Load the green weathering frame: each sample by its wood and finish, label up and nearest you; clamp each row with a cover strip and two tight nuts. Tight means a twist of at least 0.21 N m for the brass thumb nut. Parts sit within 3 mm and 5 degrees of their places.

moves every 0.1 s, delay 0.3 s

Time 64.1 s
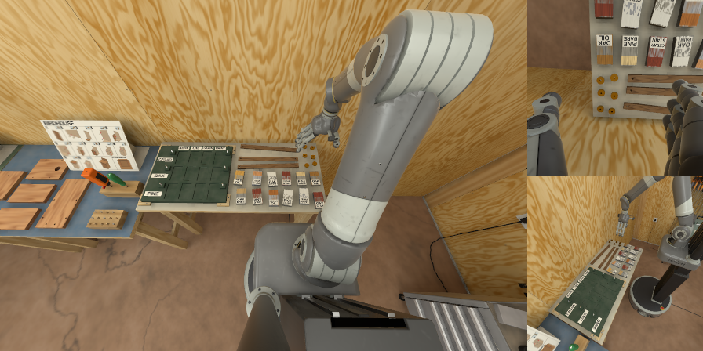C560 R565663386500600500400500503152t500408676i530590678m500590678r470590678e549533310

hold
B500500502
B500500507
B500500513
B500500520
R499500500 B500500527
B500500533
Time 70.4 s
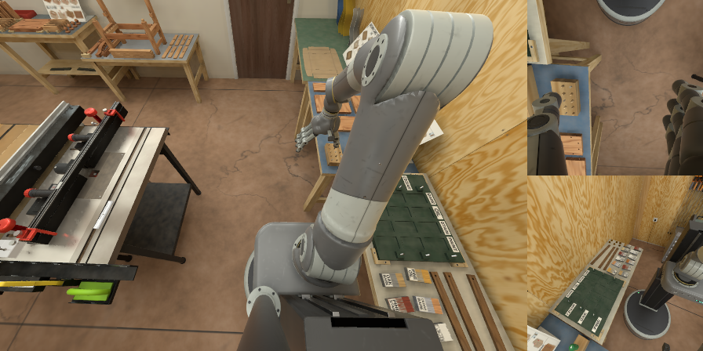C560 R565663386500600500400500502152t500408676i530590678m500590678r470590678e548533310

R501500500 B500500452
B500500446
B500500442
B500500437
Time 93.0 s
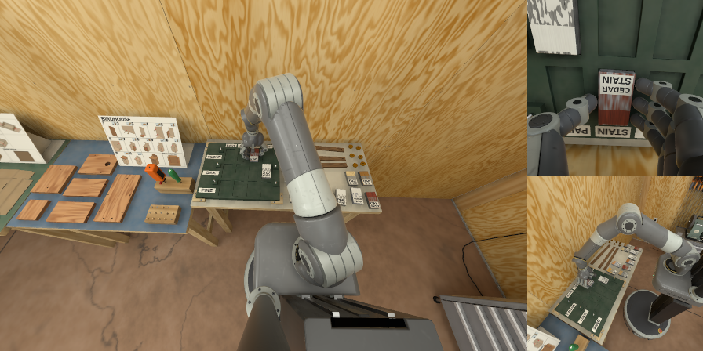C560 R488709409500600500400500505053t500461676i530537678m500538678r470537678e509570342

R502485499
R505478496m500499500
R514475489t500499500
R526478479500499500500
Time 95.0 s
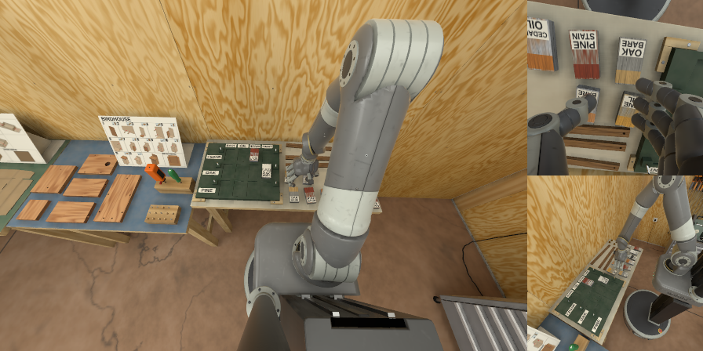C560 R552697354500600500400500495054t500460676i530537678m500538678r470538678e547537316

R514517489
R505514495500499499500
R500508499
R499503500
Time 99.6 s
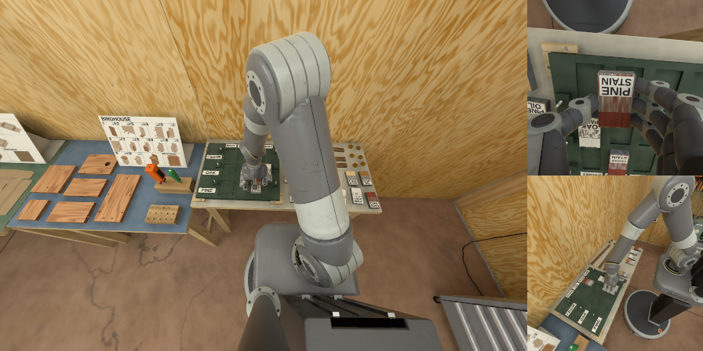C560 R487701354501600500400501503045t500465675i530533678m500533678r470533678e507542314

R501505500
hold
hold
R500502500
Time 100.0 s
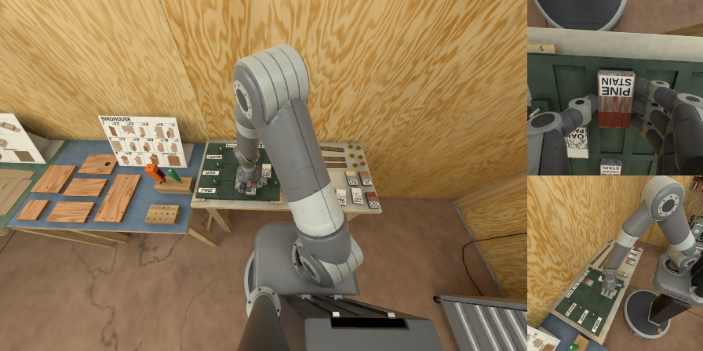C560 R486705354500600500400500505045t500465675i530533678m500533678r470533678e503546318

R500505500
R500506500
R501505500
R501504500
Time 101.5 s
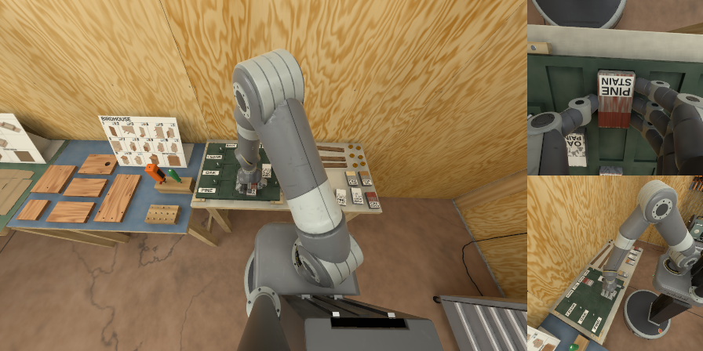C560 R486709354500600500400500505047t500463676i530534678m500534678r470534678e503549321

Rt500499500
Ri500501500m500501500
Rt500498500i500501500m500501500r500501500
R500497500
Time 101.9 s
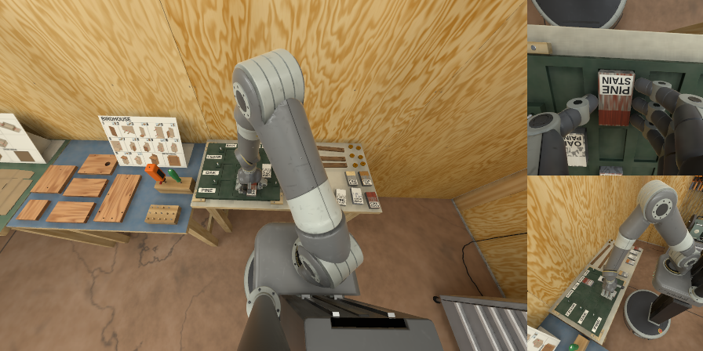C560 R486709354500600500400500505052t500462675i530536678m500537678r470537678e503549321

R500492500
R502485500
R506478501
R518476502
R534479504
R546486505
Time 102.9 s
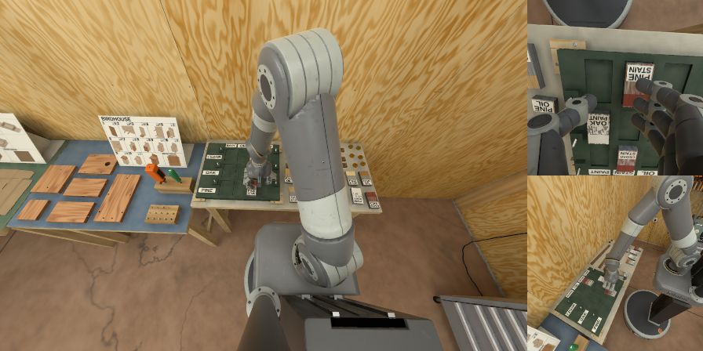C560 R502697356500600500400500505053t500461675i530537678m500537678r470537678e519538315

R554500506
R554500506
R554500506
R554500506500500500500
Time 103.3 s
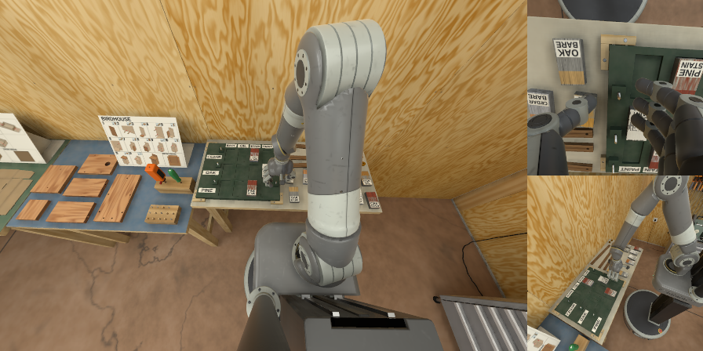C560 R529696358500600500400500504053t500461675i530537678m500537678r470537678e532538317

R554500506
R554500506
R553500506
R553500506500499499500e525505502
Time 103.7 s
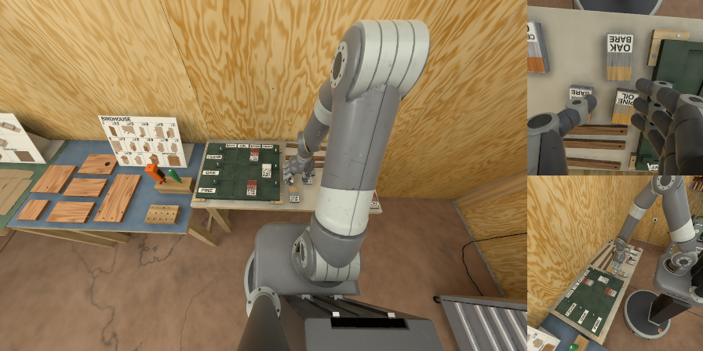C560 R550696360499600500400499503053t500461675i530537678m500537678r470537678e547538318

R554500505e525506501
R554500506e527507500
R554500505e528509500
R553500506e527509500
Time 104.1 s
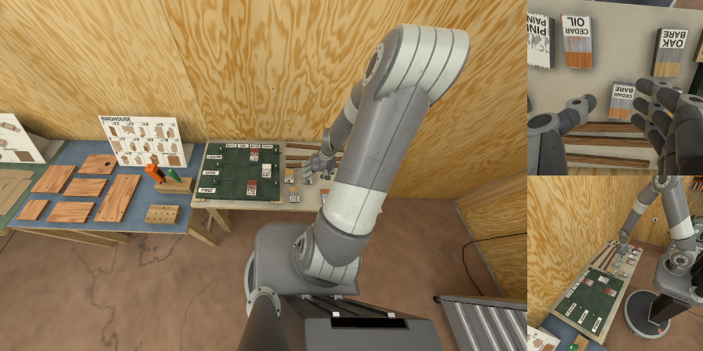C560 R577696363500600500400500502053t500461675i530537678m500537678r470537678e560541319

R553500506e527511500
R553500506501499500500e526512500
R554500506e526513500
R554500506500500499500e526514501
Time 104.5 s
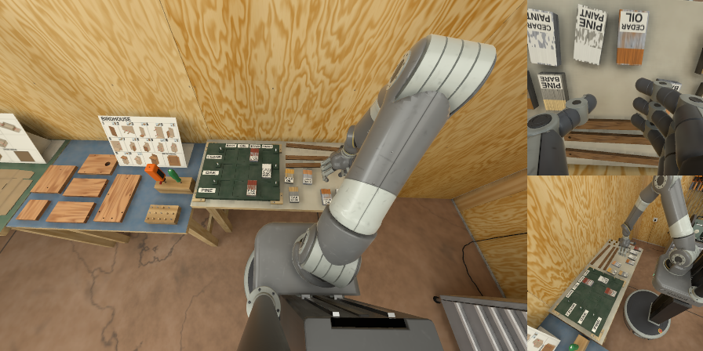C560 R600696365500600500400500503053t500461675i530537678m500537678r470537678e572545318

R553500505500500499500e526516501
R552502506
R551504505
R543509505
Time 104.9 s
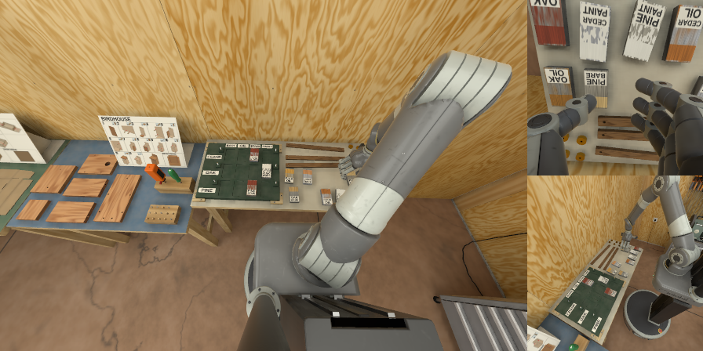C560 R621697367499600500400499502053t500461675i530537678m500537678r470537678e584552318

R531515504
R517517502500499499500
R507514501
R500508500
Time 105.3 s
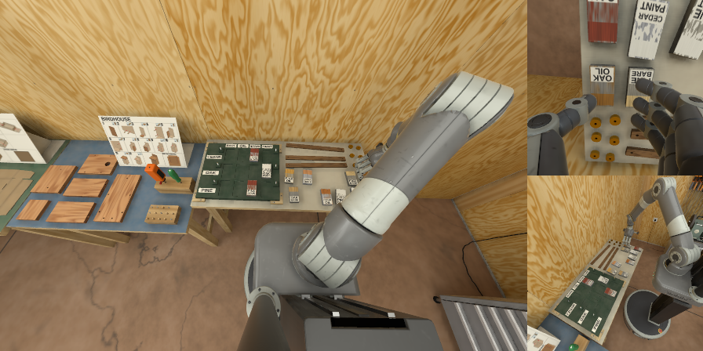C560 R641700369499600500400499501053t500461675i530537678m500537678r470537678e595561320

R499503500
hold
hold
R500506500
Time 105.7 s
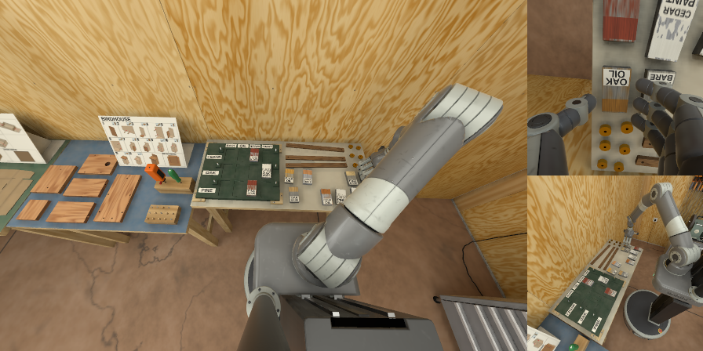C560 R645705369500600500400500501053t500461675i530537678m500537678r470537678e597564321

R500512500
R500516501
R500516501
R499514500
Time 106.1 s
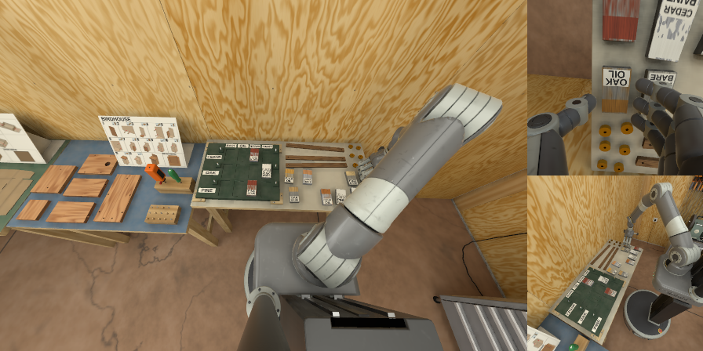C560 R645707369500600500400500501053t500461675i530537678m500537678r470537678e598566322

R499510499
R501506500
R501505500
hold
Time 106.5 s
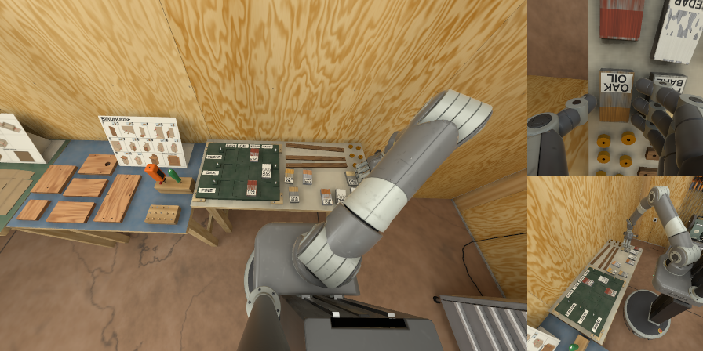C560 R644713370500600500400500501053t500461675i530537678m500537678r470537678e599570323

hold
hold
Rt500504500i500496500m500496500r500496500
hold
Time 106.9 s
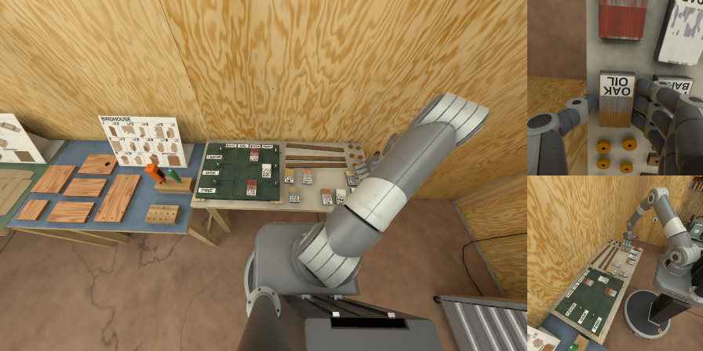C560 R645715370500600500400500501053t500461675i530537678m500537678r470537678e600571323

Rt500504500i500496500m500496500r500496500
Rt500504500i500499500m500499500r500499500
Rt500513497i500494499m500494499r500494499
Rt500523493i500489497m500489497r500489497
R500498500t500523492i500488497m500488497r500488497
R500494500t500522493i500487497m500487497r500487497
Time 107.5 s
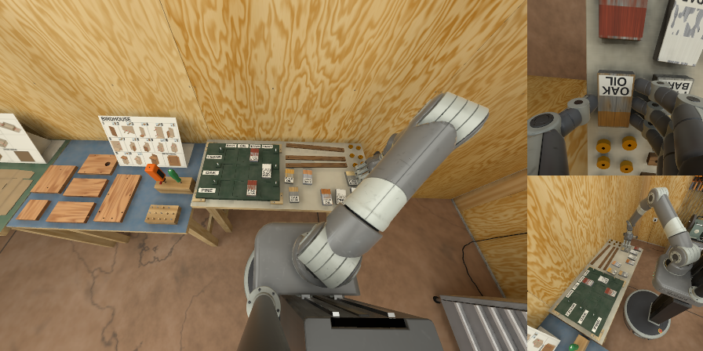C560 R645715370500600500400500501045t500465675i530534678m500534678r470534678e600571323

R500487500t500519495i500488498m500488498r500488498
R500478500t500518495
R494470500t500517495i500489498m500489498r500489498
R482465500t500517496i500490498m500490498r500490498
R468470502t500515496i500491498m500491498r500491498e474472496
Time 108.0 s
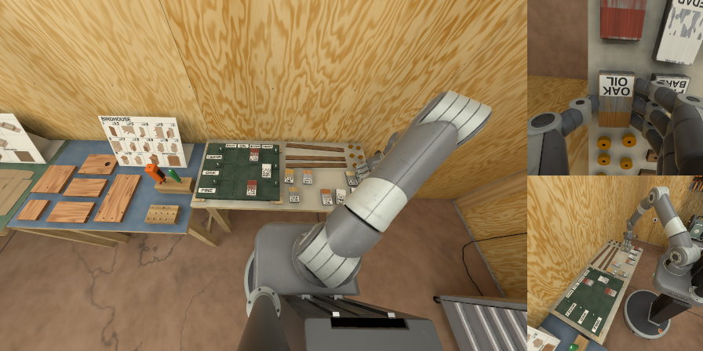C560 R645711370500600500400500501044t500466675i530533678m500533678r470533678e598567322

R456481503t500514496i500492498m500492498r500492498e471476500
R449492504t500513496e471481502
R446497504500501501500t500513497i500493498m500493498r500493498e472484504
R446499503e473486504
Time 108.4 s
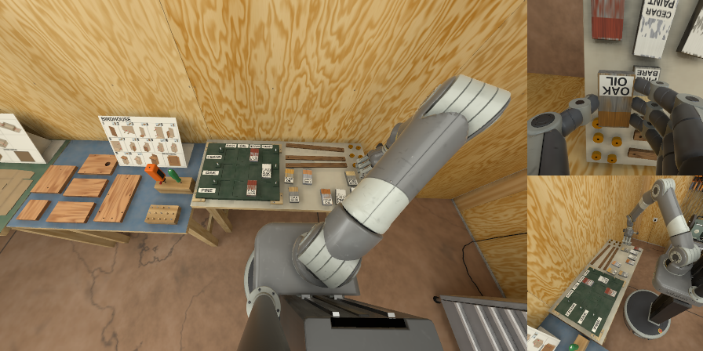C560 R632697370500600500400500501045t500465675i530533678m500533678r470533678e588555320

R446500503e473488504
R446500503e473490504
R446499503499500500500e473491504
R446500503t500515496i500492498m500492498r500492498e472492504
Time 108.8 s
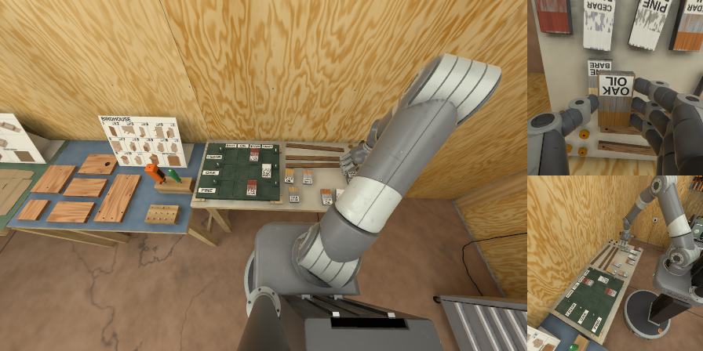C560 R611697372500600501400500502045t500465675i530533678m500533678r470533678e575549321

R446500503
R446500503
R446499504500501501500
R446500503
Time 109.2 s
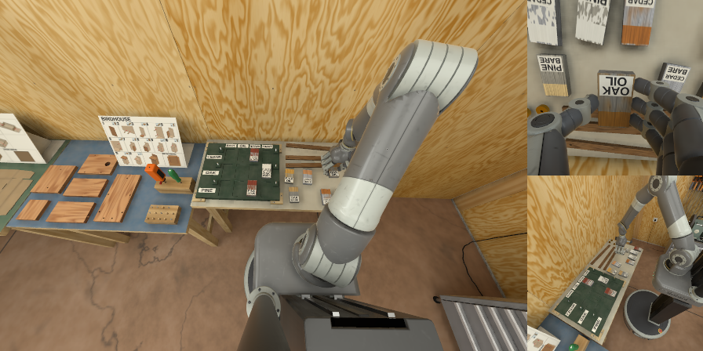C560 R584697374500600500400500502045t500465675i530533678m500533678r470533678e563545323

R446500503
R446500503
R446499504
R446499503
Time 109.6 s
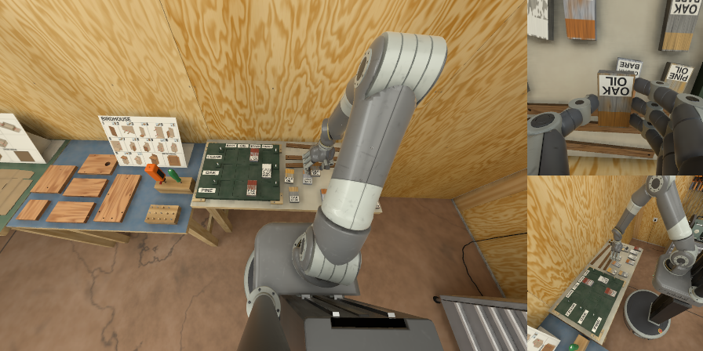C560 R563697375500600500400500503045t500465675i530533678m500533678r470533678e550543325

R446500503e466501501
R446500503e465502501
R446500503e469503500
R446500503500501500500e471504499
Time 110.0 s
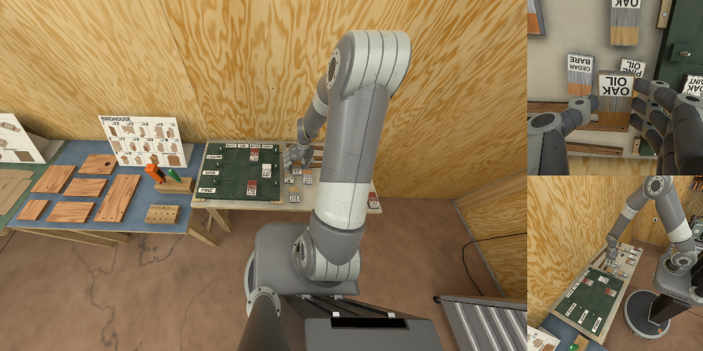C560 R536696378500600500400500503045t500465675i530533678m500533678r470533678e536543325

R446500503
R446499504
R446500503
R446500503
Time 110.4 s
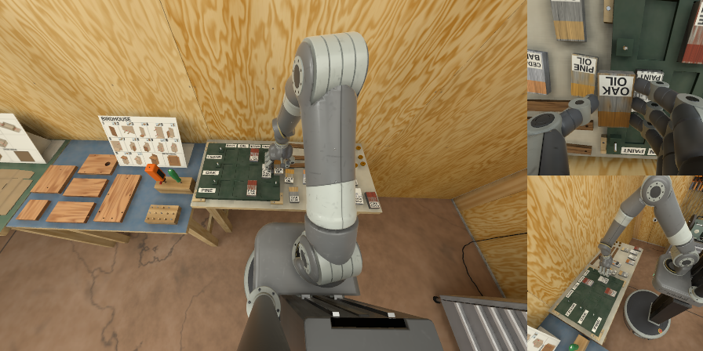C560 R515697379500600500400500504045t500465675i530533678m500533678r470533678e522545325

R446500503
R447501503
R449505503
R458510503501501501500
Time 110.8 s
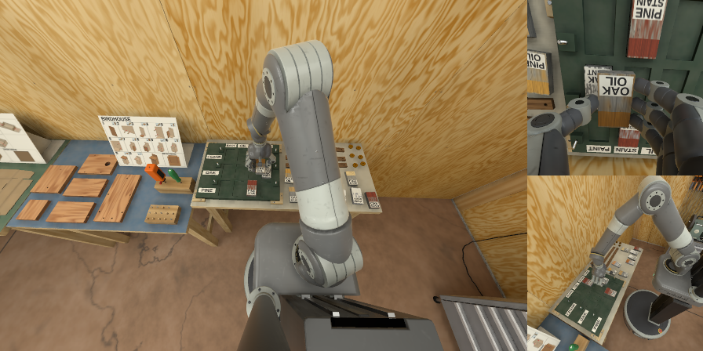C560 R488696381500600500400500504045t500465675i530533678m500533678r470533678e510549325

R470516501
R484517501e484515505
R494514501e490511504
R499509500e497506503
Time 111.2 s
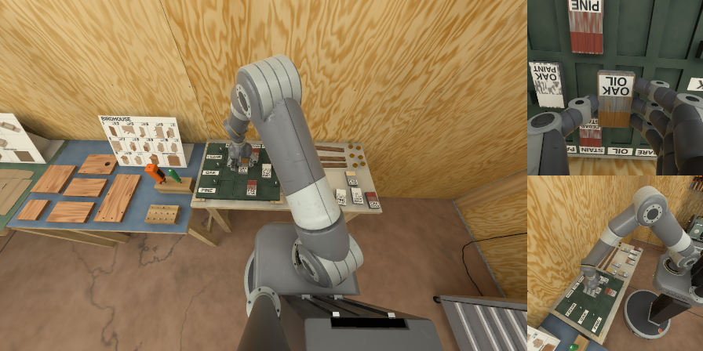C560 R470701382500600500400500505045t500465675i530533678m500533678r470533678e500556327

Re500502502
hold
R501499500
hold
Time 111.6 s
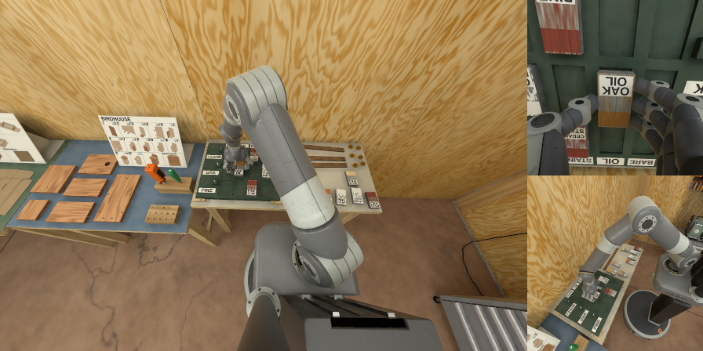C560 R468705382500600500400500505045t500465675i530533678m500533678r470533678e497559328

hold
R500502500
R500504500
R500506501
R500505501
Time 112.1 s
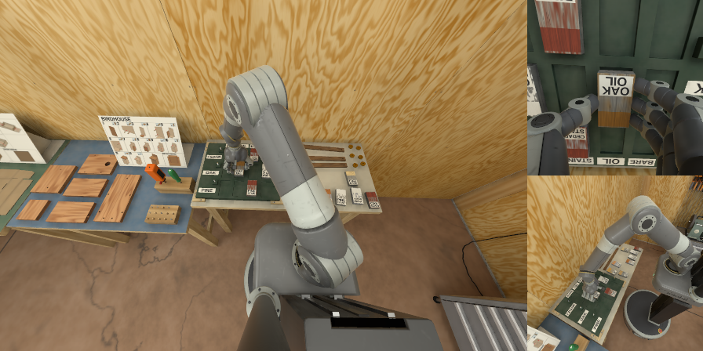C560 R468706383499600500400499505045t500465675i530533678m500533678r470533678e497559328

R500505500
R500505500
R500504500
R500502500
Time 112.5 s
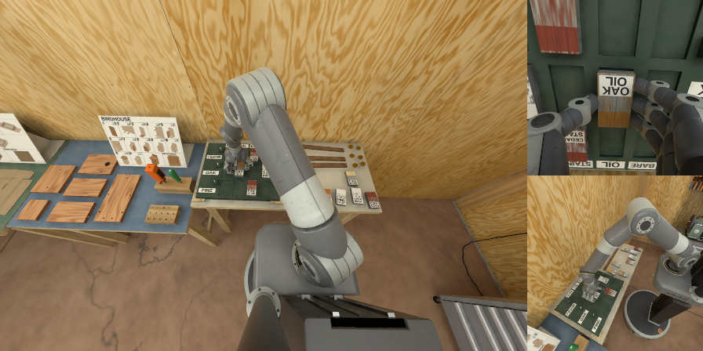C560 R468708383500600500400499505045t500465675i530533678m500533678r470533678e497561329

hold
hold
Rt500508498i500496499m500496499r500496499
Rt500501500i500499500m500499500r500499500
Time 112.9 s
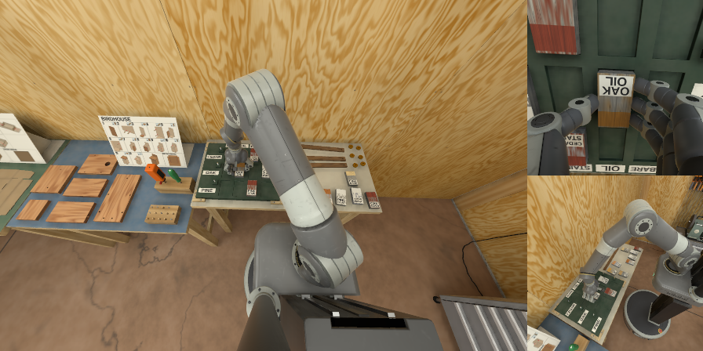C560 R468709383500600500400500505047t500464676i530534678m500534678r470534678e496562330

Rt500498500i500502500m500502500r500502500
Rt500497500i500503500m500503500r500503500
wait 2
Rt500499500
hold
R500497500
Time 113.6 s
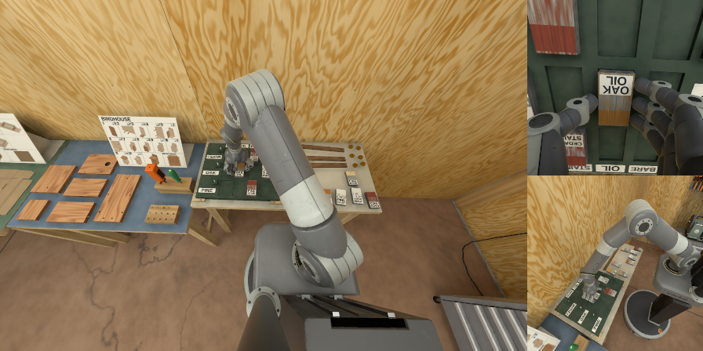C560 R468709383500600500400499505051t500462676i530536678m500536678r470536678e496562330

R500492500
R503485499t500499500i500501500m500501500r500501500
R507478498
R518475496
R533479492
R545486489499501499500
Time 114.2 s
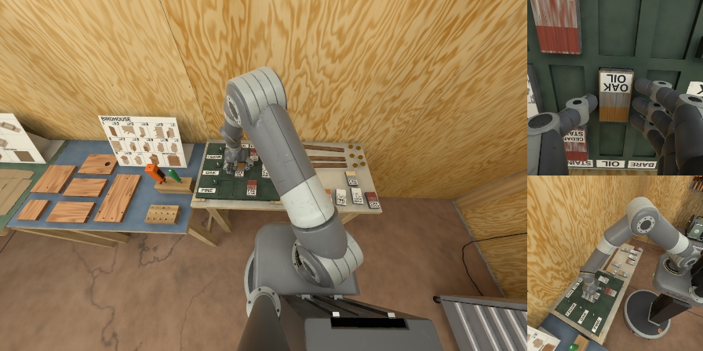C560 R469703382499600501400499505052t500461676i530537678m500537678r470537678e499557327

R551493488
R553498488
R553500487
R554500487
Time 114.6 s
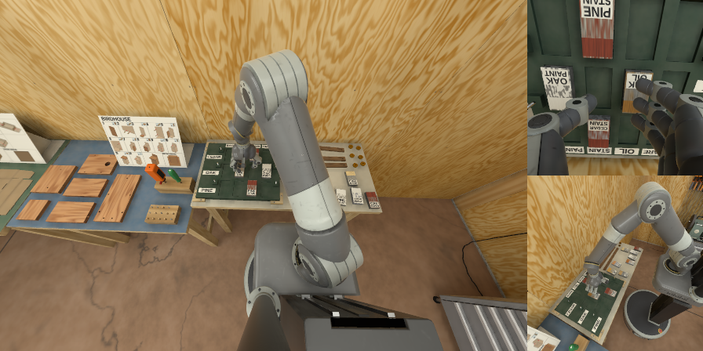C560 R484697379500600500400500505053t500461676i530537678m500537678r470537678e509548323

R554500487500501500500
R553500488
R553500488e525493497
R553500488
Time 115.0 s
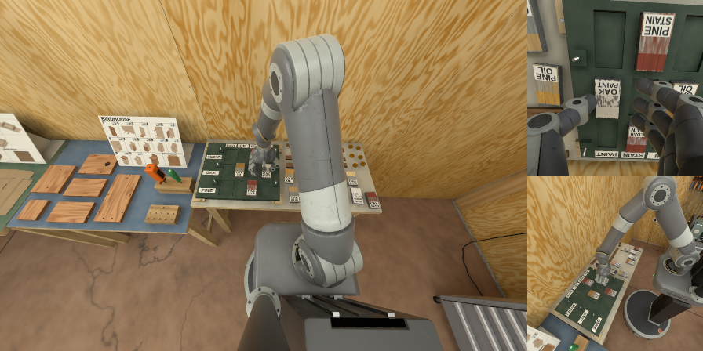C560 R511697372499600500400499506053t500461676i530537678m500537678r470537678e523543322

R553500487
R554500487500501499500
R554500487
R553500487
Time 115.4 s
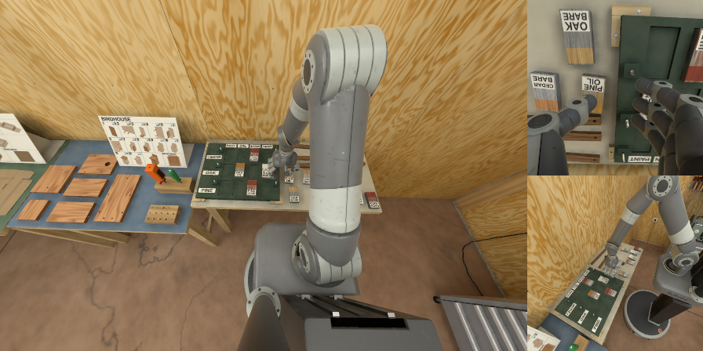C560 R531697367499600500400499506053t500461676i530537678m500537678r470537678e536540321

R553500487499501500500
R553500488
R553500488
R553500488
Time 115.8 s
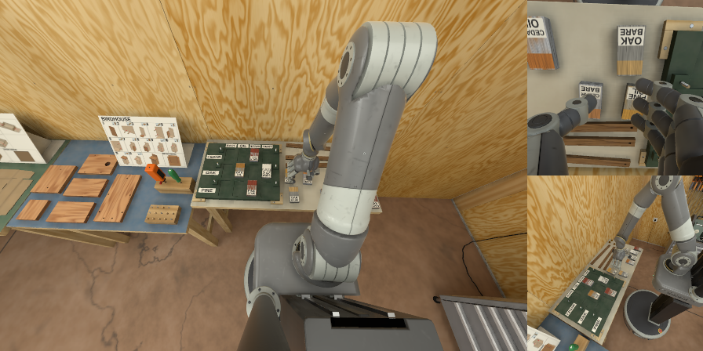C560 R555697361500600500400500507053t500461676i530537678m500537678r470537678e550538318

R553500488500501499500e526502493
R554500487e525503493
R553500487e527504492
R553500487e528505491
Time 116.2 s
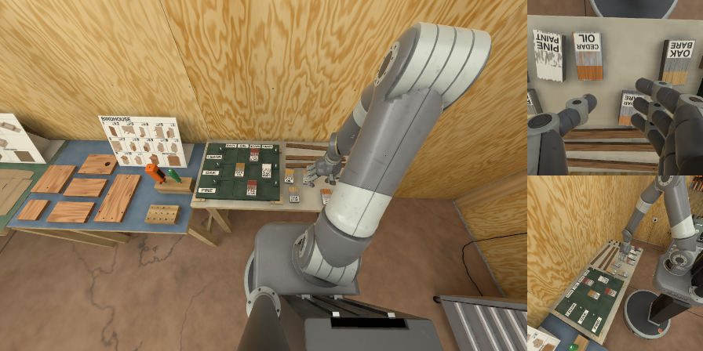C560 R581697355500600500400500508053t500461676i530537678m500537678r470537678e563539314

R553500487500501500500e527506491
R552501488
R551504488
R544509490
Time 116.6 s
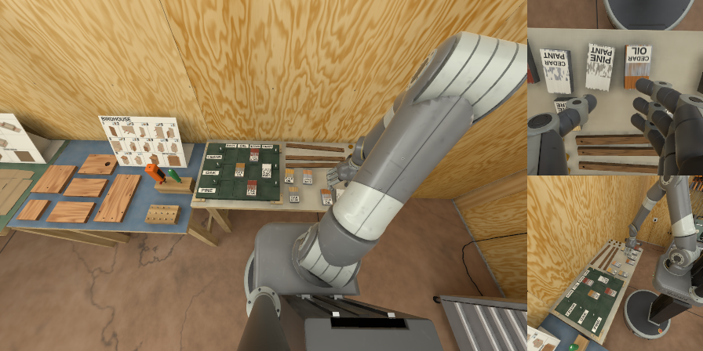C560 R602697349500600500400500508053t500461676i530537678m500537678r470537678e576541310

R531515493500501499500
R517517496
R506514499
R501508500
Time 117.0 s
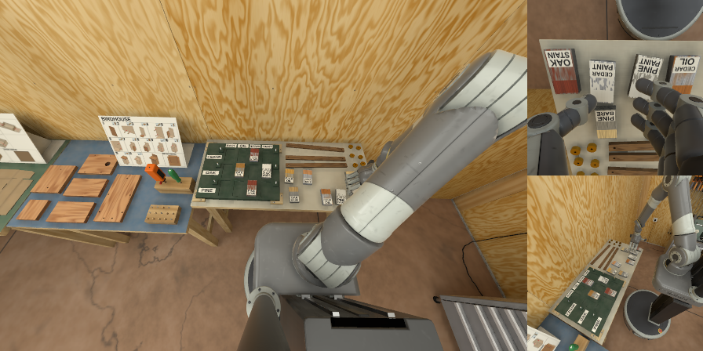C560 R623701344499600500400499510053t500461676i530537678m500537678r470537678e587547308

R500503500
hold
hold
R499506500
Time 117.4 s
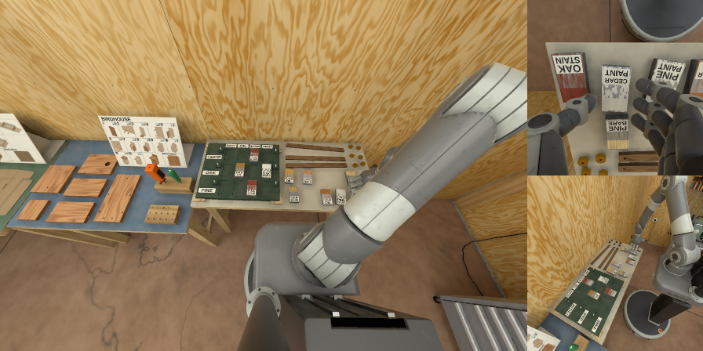C560 R625705343500600500400500510053t500461676i530537678m500537678r470537678e590550310

R499512499
R500516500
R500517500
R500514500
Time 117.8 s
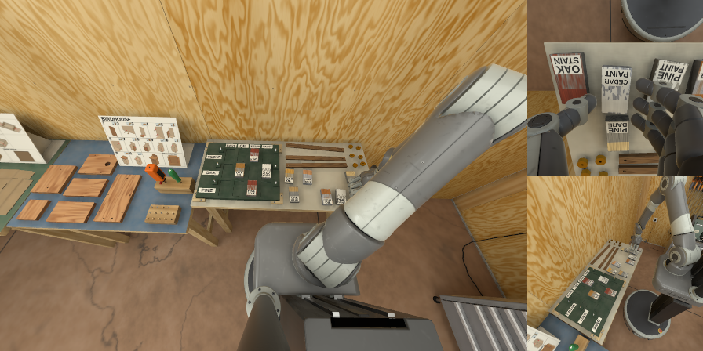C560 R625707343500600500400500510053t500461676i530537678m500537678r470537678e592551311

R499510499
R499506500
R498505500
hold
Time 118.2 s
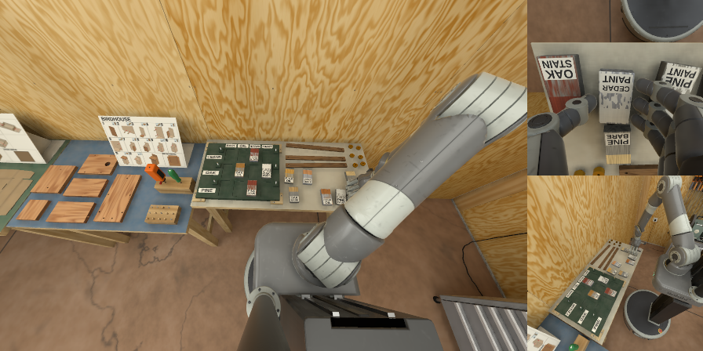C560 R625714343500600500400500510053t500461676i530537678m500537678r470537678e594555313

hold
hold
hold
Rt500504500i500496500m500495500r500496500
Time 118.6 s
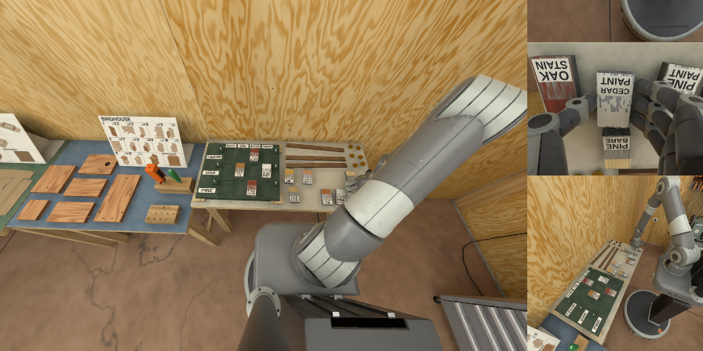C560 R625715343500600500400500510053t500461676i530537678m500537678r470537678e595556314

hold
Rt500504500i500496500r500496500
Rt500504499m500499500r500499500
Rt500514497i500494499m500494499r500494499
Rt500523493i500489497m500489497r500489497
R500498500t500523493m500488497r500488497
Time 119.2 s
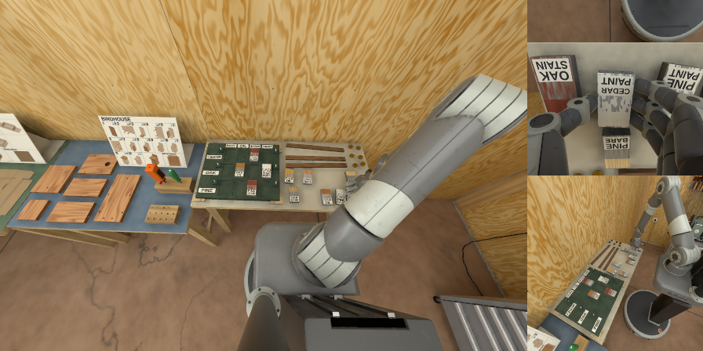C560 R625715343500600500400500510048t500463676i530534678m500534678r470534678e595556314

R500495500i500487497m500487497r500487497
R500488499t500519495i500488498r500488498
R500479499t500518495i500489498m500489498r500489498
R495471503t500517496i500490498r500490498
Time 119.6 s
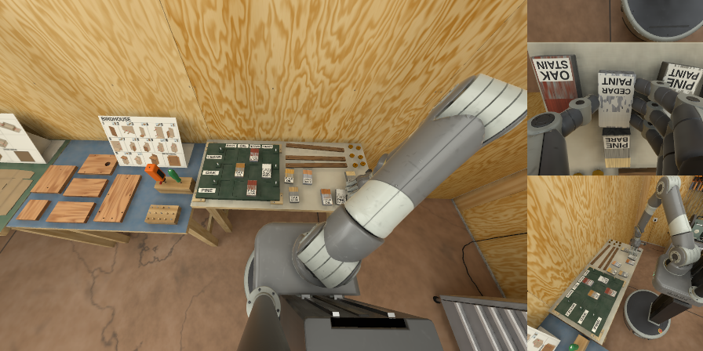C560 R625713343500600500400500510044t500466675i530533678m500533678r470533678e594555314

R486466507t500516496i500491498m500490498r500491498
R475470513t500515496m500491498r500492498
R463481520t500514496i500492498m500492498e469486506
R456491523e470492513
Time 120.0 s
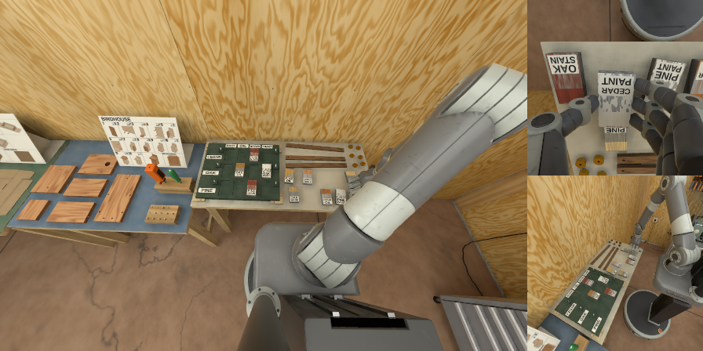C560 R622702345500600500400500510045t500465675i530533678m500533678r470533678e587547309

R454497525t500513497i500493499r500493499e473496514
R454499524500499500500e475498514
R455500524e475500514
R454500525500499501500e475500514
